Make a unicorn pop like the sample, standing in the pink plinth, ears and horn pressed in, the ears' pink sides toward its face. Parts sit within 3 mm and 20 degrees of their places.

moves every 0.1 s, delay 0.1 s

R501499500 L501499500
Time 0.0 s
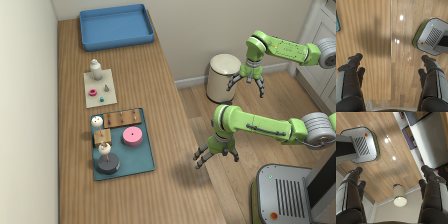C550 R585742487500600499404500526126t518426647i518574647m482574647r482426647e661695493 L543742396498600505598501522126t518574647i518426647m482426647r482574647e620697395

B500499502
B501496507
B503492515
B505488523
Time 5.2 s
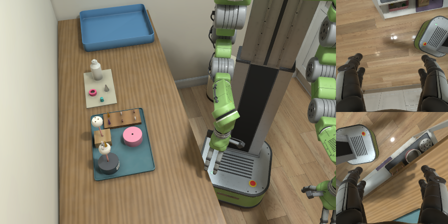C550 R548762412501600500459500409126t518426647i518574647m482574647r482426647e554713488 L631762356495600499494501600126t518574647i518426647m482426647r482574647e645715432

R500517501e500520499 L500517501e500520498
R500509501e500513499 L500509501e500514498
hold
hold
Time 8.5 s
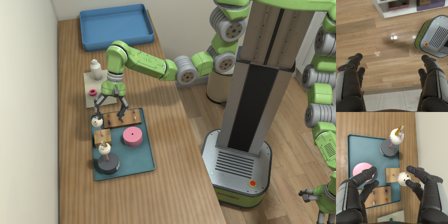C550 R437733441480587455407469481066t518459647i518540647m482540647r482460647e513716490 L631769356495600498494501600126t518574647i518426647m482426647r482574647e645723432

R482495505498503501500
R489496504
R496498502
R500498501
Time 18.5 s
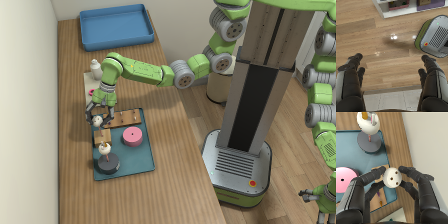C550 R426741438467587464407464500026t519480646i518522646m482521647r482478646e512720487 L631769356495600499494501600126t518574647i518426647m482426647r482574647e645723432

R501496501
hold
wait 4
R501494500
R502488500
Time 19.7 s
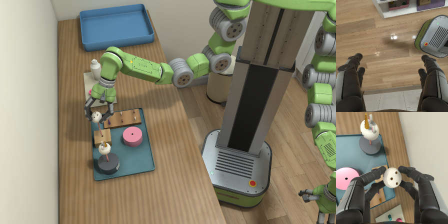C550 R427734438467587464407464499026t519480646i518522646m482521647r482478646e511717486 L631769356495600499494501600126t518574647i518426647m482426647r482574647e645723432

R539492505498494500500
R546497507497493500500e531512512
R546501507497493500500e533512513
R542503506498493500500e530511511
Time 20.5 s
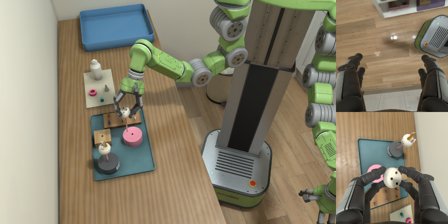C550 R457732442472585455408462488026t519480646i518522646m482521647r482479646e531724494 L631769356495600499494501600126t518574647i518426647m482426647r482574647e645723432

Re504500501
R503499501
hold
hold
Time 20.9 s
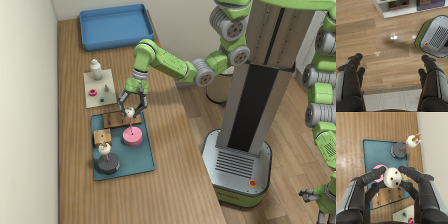C550 R460732443473585455408463487026t519480646i518522646m482521647r482479646e534725495 L631769356495600499494501600126t518574647i518426647m482426647r482574647e645722432

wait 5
R500500501
hold
hold
hold
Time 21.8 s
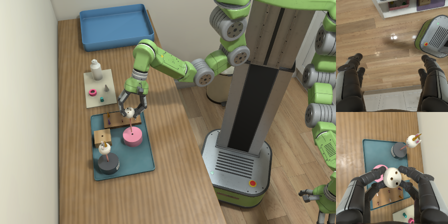C550 R460732443473585455408463487026t519480646i518522646m482521647r482479646e534725495 L631769356495600499494501600126t518574647i518426647m482426647r482574647e645723432

R501502501500497500500
R501505501500496499500
R501506501500496499500
R501506501
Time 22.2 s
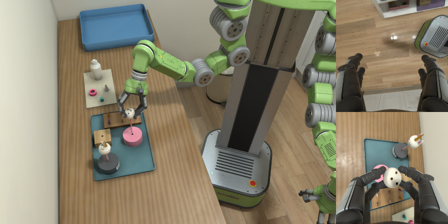C550 R460734443475585454408464483026t519480646i518522646m482521647r482479646e533725495 L631769356495600499494501600126t518574647i518426647m482426647r482574647e645723432

R501506501
R501505501
R501505501
R501504501
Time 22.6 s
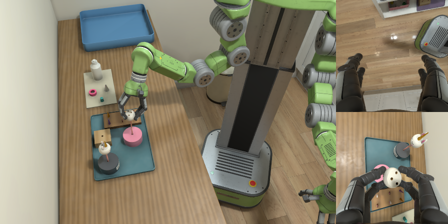C550 R460736443476585454408464482026t519480646i518522646m482521647r482479646e534726495 L631769356495600499494501600126t518574647i518426647m482426647r482574647e645723432

hold
hold
hold
R501503501
R501507501
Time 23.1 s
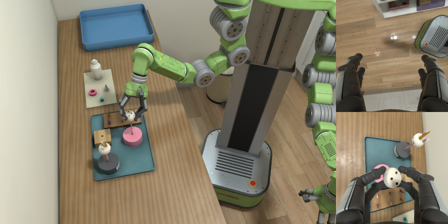C550 R460737443476585454408464482026t519480646i518522646m482521647r482479646e534727496 L631769356495600499494501600126t518574647i518426647m482426647r482574647e645723432

R500511501
R500512501
R500511501
R500508501
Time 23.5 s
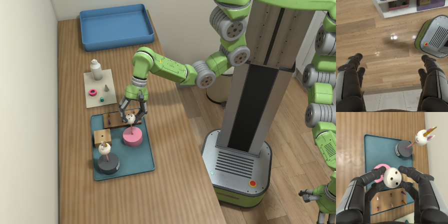C550 R460742443476585454408464482026t519480646i518522646m482521647r482479646e536729496 L631769356495600499494501600126t518574647i518426647m482426647r482574647e645723432

R500505501
R501503500
R501501500
R501500501
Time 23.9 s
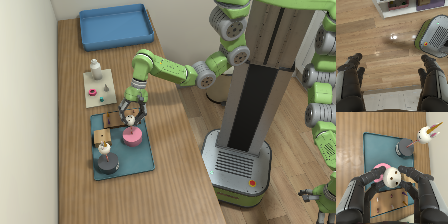C550 R460745442476585454408464482026t519480646i518522646m482521647r482479646e536730496 L631769356495600499494501600126t518574647i518426647m482426647r482574647e645723432

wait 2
Ri500498500r500502500
R501497502t500501500i500499500m500499500r500501500
R502493504t500499500i500501500m500501500r500499500
R503490506t500498500m500502500r500499500
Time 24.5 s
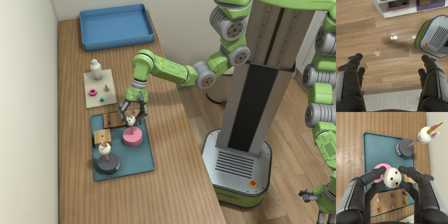C550 R460744443476585454408464482026t519480646i518522646m482521647r482478646e537730496 L631769356495600499494501600126t518574647i518426647m482426647r482574647e645723432

R505487507t500498500i500502500m500502500r500498500
R506484509500500499500t500497500i500503500m500503500r500497500
R505484514499500498500t500494500i500506500m500505500r500495500
R504487518499499495500i500504500r500496500
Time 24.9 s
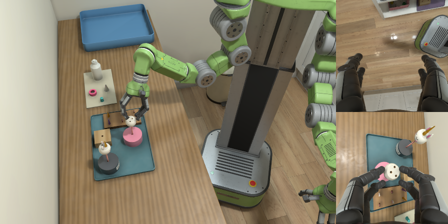C550 R461739446476585454408465482032t519477646i518524646m482524647r482476647e537728497 L631769356495600499494501600126t518574647i518426647m482426647r482574647e645723432

R503498523499498492500
R501509527498498490500
R499521528498498487500
R497529527498498485500
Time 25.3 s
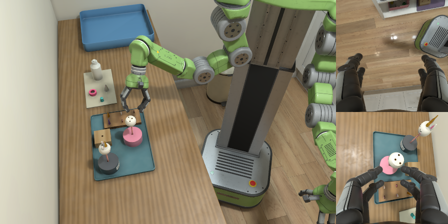C550 R462739456487586451405475481040t519472647i518528646m482528647r482473647e535725499 L631769356495600499494501600126t518574647i518426647m482426647r482574647e645723432

R497535522498497485500
R497535516497498486500e488497505 Le500501499
R498532510498498489500
R499526506499499493500
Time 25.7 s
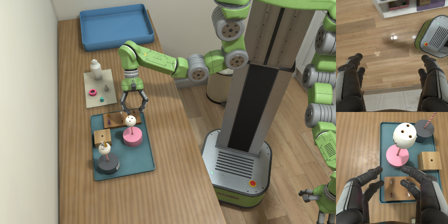C550 R461754464508585448403496478040t519472647i518528646m482528647r482473647e530724502 L631769356495600499494501600126t518574647i518426647m482426647r482574647e645723432

R501519503
R501511502500500499500
R501504501
hold
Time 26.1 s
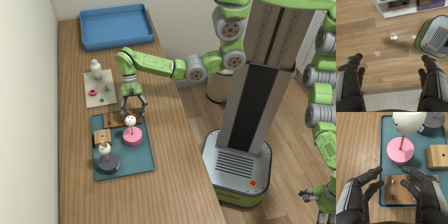C550 R461761465513584448403500477040t519472647i518528646m482528647r482473647e528725502 L631769356495600499494501600126t518574647i518426647m482426647r482574647e645723432

hold
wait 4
R501503500t500505500i500495500m500494500r500506500
R500507500t500511500i500489500m500488500r500511500
R500510500t500504499i500494499m500493498r500506499
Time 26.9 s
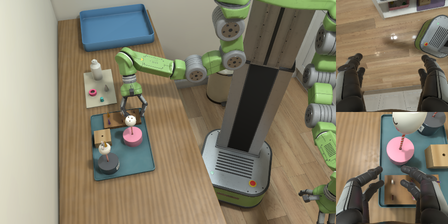C550 R461762464512584448403500477038t519473647i518527646m482527647r482473647e528726502 L631769356495600499494501600126t518574647i518426647m482426647r482574647e645723432

R501510501t500516495i500477492m500477491r500523492
R501509501t500503500i500498500m500497500r500503500
R501506501i500499501m500500502r500501501
Rt500501500i500497500m500498501r500503500
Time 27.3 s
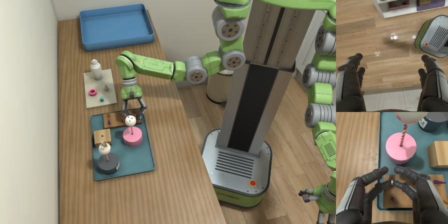C550 R461766464513584448403500477008t519487644i518510643m482509642r482490643e528728502 L631769356495600499494501600126t518574647i518426647m482426647r482574647e645723432

Rt500517492i500475488m500476488r500524488
Rt500524487i500466481m500467480r500534480
Rt500495503i500509504m500508503r500492503
Rt500493505i500510506m500495502r500504502
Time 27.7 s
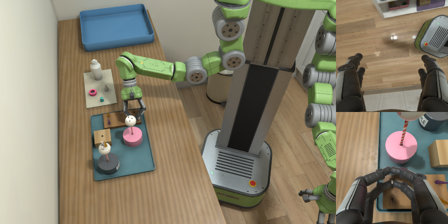C550 R461767464513584448403500477000t519492642i518503641m482508643r482493643e529728502 L631769356495600499494501600126t518574647i518426647m482426647r482574647e645723432

Rt500494504i500512506m500491501r500509501
Rm500491501r500509501
Rm500488497r500511498
Ri500501500m500484493r500515494
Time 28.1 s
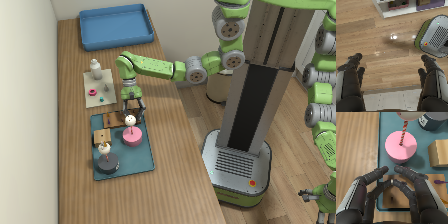C550 R461767464512584448403500477012t519486647i518514647m482509648r482492647e529728502 L631769356495600499494501600126t518574647i518426647m482426647r482574647e645723432

Rr500515492
Rm500486493r500514493
hold
hold
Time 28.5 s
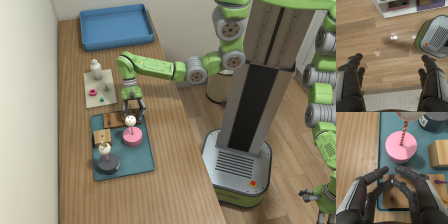C550 R461767464512584448403500477013t519486647i518514647m482508648r482492647e529728502 L631769356495600499494501600126t518574647i518426647m482426647r482574647e645723432

hold
R501494500
R501488500
R500479499
R501473498500499500500
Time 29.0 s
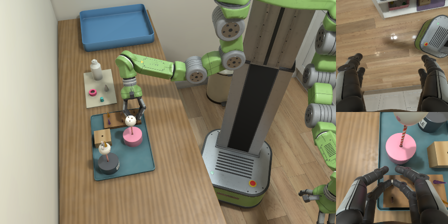C550 R461764464512584448403500477013t519486647i518514647m482508648r482492647e528727502 L631769356495600499494501600126t518574647i518426647m482426647r482574647e645723432

R500465492500498500500
R500458486500496500500
R499453480500495500500
R498453475500494500500
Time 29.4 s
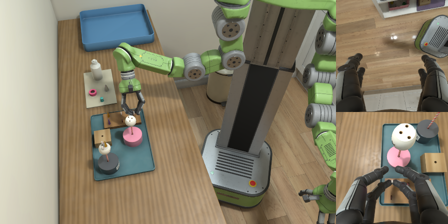C550 R461751461514584448403500474013t519486647i518515647m482508648r482492647e525721501 L631769356495600498494501600126t518574647i518426647m482426647r482574647e645723432

R498457472499494500500
R498463471499495500500
R499475472500497500500
R499485475500498500500
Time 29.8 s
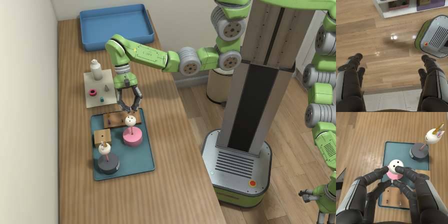C550 R460733449518584449406500467013t519486647i518515647m482508648r482492647e518710496 L631769356495600499494501600126t518574647i518426647m482426647r482574647e645723432

R499495481
R499500488
R500501495
hold
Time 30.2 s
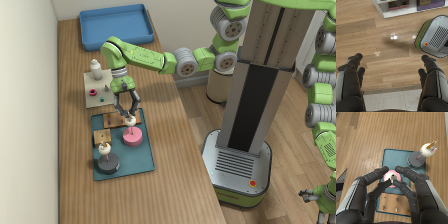C550 R459730440519585450406500465013t519486647i518515647m482508648r482492647e515708492 L631769356495600499494501600126t518574647i518426647m482426647r482574647e645723432

hold
hold
hold
hold
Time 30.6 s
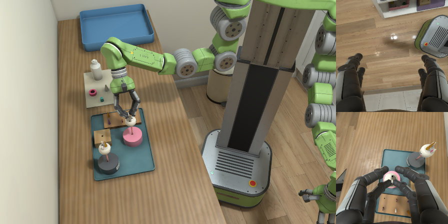C550 R459730440519584450406500465013t519486647i518515647m482508648r482492647e515709492 L631769356495600499494501600126t518574647i518426647m482426647r482574647e645723432

hold
R502499498
R503500496500499500500
R503500494
R503501493
R503501495
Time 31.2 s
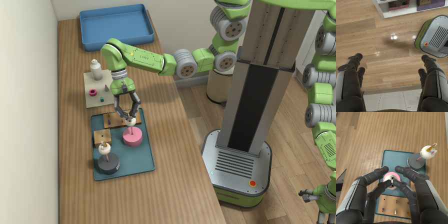C550 R460731439519584450407500464013t519486647i518515647m482508648r482492647e514709491 L631769356495600498494501600126t518574647i518426647m482426647r482574647e645723432

R503501497
R502502500
R501503501
R501502501
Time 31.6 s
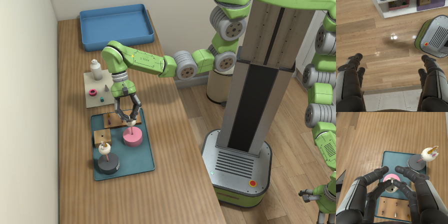C550 R460732437519584450407500464013t519486647i518515647m482508648r482492647e515711490 L631769356495600499494501600126t518574647i518426647m482426647r482574647e645723432

R501502501
hold
hold
hold
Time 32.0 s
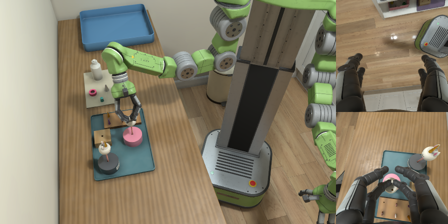C550 R460733437519584450407500464013t519486647i518515647m482508648r482492647e515712491 L631769356495600499494501600126t518574647i518426647m482426647r482574647e645723432

R501501501
R501503501
R501504501
R501504501
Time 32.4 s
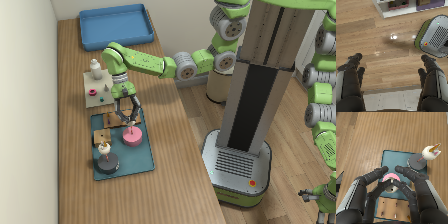C550 R460734437519584450407500464013t519486647i518515647m482508647r482492647e515712491 L631769356495600499494501600126t518574647i518426647m482426647r482574647e645723432

R501506501
R501507500
R501507500
R500507501
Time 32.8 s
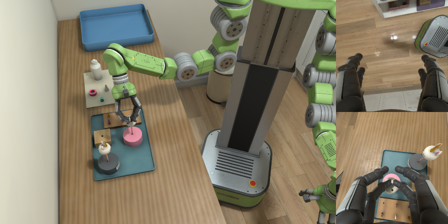C550 R460735437519584450407500464013t519486647i518515647m482508647r482493647e515713490 L631769356495600498494501600126t518574647i518426647m482426647r482574647e645723432

hold
R500506501
R501502501
R500499501500501499500
R499497501499507499500e502503501
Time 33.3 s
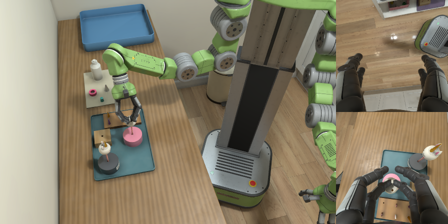C550 R460735437519585450407500464013t519486647i518515647m482508647r482493647e515713490 L631769356495600499494501600126t518574647i518426647m482426647r482574647e645723432

R498496501499512500500
R499496501500509500500
hold
hold
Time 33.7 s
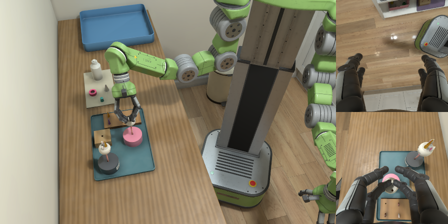C550 R459734437514584448403500475013t519486647i518515647m482508647r482492647e516716491 L631769356495600499494501600126t518574647i518426647m482426647r482574647e645723432

hold
R501501501
R501502501
R501502501
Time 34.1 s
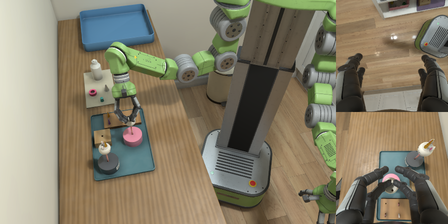C550 R459734437514584448403501475013t519486647i518515647m482508647r482492647e516716491 L631769356495600499494501600126t518574647i518426647m482426647r482574647e645723432

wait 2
Rm500498499r500502499
Rm500499500r500501500
Rt500499500i500501500m500501500r500499500
R501499501t500498500i500502500m500501500r500499500
R501494502t500497500i500503500m500502500r500498500
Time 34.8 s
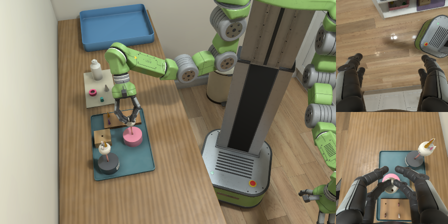C550 R459734437514584448403500475013t519486647i518515647m482510648r482491647e516716491 L631769356495600499494501600126t518574647i518426647m482426647r482574647e645723432

R501489503t500496500i500504500m500503500r500497500
R499486505t500492500i500508500m500512499r500488499
R498488509t500494500i500506500r500488499
R494497518t500497500i500503500
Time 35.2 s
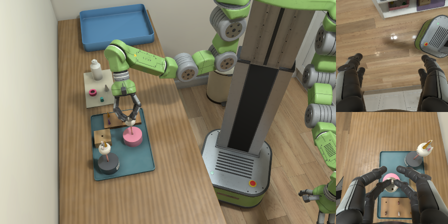C550 R459731438514584448403500475023t519481647i518519647m482514647r482487647e516714491 L631769356495600499494501600126t518574647i518426647m482426647r482574647e645723432

R490508527m500504500
R486518536499501500500t500501500m500501500
R484525541
R484531542
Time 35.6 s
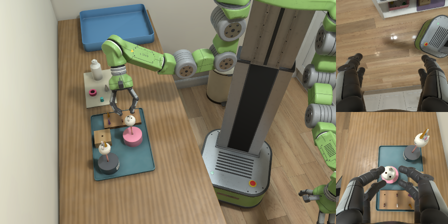C550 R454734448513584447403500476029t519477647i518522647m482522647r482478647e515713495 L631769356495600499494501600126t518574647i518426647m482426647r482574647e645723432

R484534540e496509514
R486537536e497510513
R489535530500501501500e498509511
R492532523e499510508
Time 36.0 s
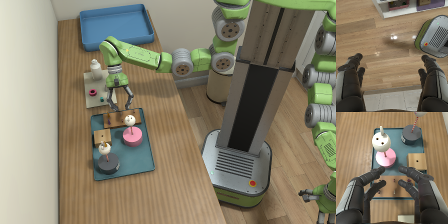C550 R447748464514584447403501476028t519478647i518522647m482522647r482478647e513717502 L631769356495600498494501600126t518574647i518426647m482426647r482574647e645723432

R495526516e498510505 Le500500499
R497519510
R499512506
R501506503
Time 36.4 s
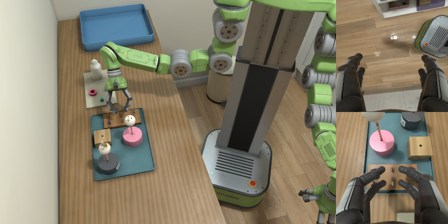C550 R444760471513584447403500477028t519478647i518522647m482522647r482478647e512720504 L631769356495600498494501600126t518574647i518426647m482426647r482574647e645723432

hold
hold
hold
hold
hold
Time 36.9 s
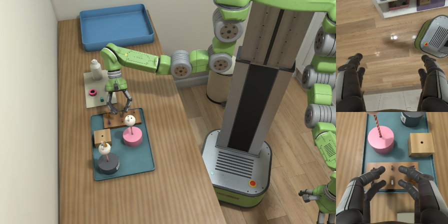C550 R444761472513584447403500477028t519478647i518522647m482522647r482478647e512721505 L631769356495600499494501600126t518574647i518426647m482426647r482574647e645723432

hold
R501502501t500505500i500495500m500495500r500505500
R501506501
R501509500t500505500i500495500m500495500r500505500
R501510500t500504498i500494498m500494498r500505498
R501509501t500512496i500483494m500483494r500516494
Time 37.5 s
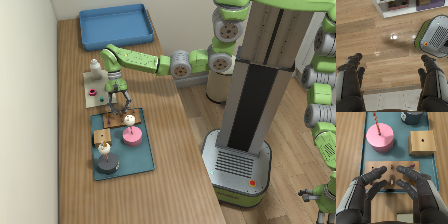C550 R444764472513584447403500477019t519483647i518518647m482518647r482482647e512722505 L631769356495600499494501600126t518574647i518426647m482426647r482574647e645723432

R501505501t500501500i500499500m500499500r500501500
R501502501t500497502
Rt500494502i500508503m500508503r500493503
hold
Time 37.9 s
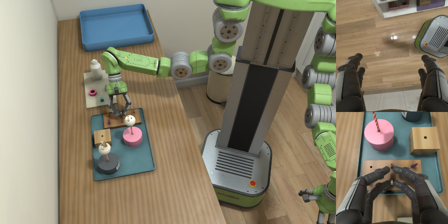C550 R444767472513584447403500477009t519487646i518512645m482512645r482487645e512723505 L631769356495600499494501600126t518574647i518426647m482426647r482574647e645723432

Rr500499501
Rm500501500
Rm500499500
Rt500501500i500499500m500488497r500512497
hold
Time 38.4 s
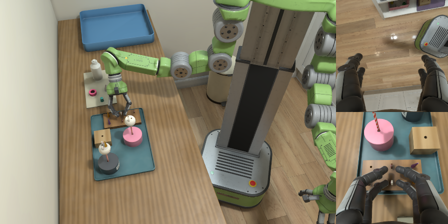C550 R444767472513584447403500477015t519484646i518516646m482516647r482484647e512723505 L631769356495600499494501600126t518574647i518426647m482426647r482574647e645723432

Rm500490498
Rm500493498r500507498
Rm500489497r500510497
Rm500486495r500514495
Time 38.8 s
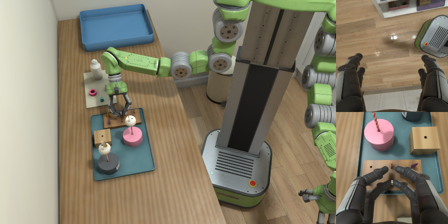C550 R444767472513584447403500477014t519485646i518515646m482509646r482491646e512723505 L631769356495600499494501600126t518574647i518426647m482426647r482574647e645723432

Rm500485494r500515494
Rm500483492r500517493
Rm500482490r500518491
hold
hold
